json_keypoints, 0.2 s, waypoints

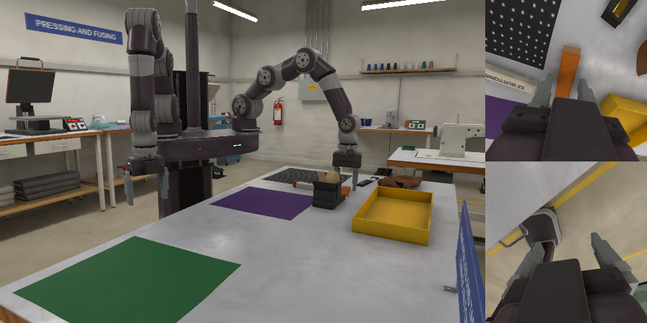R 251 -329 904, 0 0 -100, 0 -100 0, 94. L 472 317 883, 0 0 -100, 86 51 -1, 50. Base. Camera 1190 -677 1195, -79 59 -19, 60 80 0
{"right": {"points": [251.1, -328.7, 1024.5, 250.9, -271.6, 904.5, 250.9, -385.6, 904.4]}, "left": {"points": [472.9, 317.3, 1003.5, 502.4, 334.8, 883.3, 442.2, 299.0, 883.7]}, "base": [0.0, 0.0, 0.000]}

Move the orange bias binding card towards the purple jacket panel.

{"right": {"points": [250.8, -328.7, 1024.4, 250.7, -271.6, 904.5, 250.7, -385.6, 904.4]}, "left": {"points": [472.0, 317.6, 990.7, 501.9, 335.2, 870.6, 441.7, 299.4, 870.8]}, "base": [0.0, -0.2, -0.001]}
